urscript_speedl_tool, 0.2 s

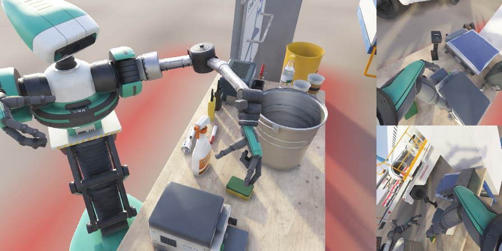R -342 427 545, 97 21 13, 8 24 -97, 96, tips 15 -12 123, 21 106 124, 4 106 125, -13 107 122, -28 104 102. L 135 649 577, -60 74 -31, -69 -29 66, 96, tips 15 12 123, 24 -105 125, 7 -106 125, -10 -40 66, -21 -39 60. Camera 925, 0 64 77, 100 0 0

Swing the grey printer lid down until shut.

halt
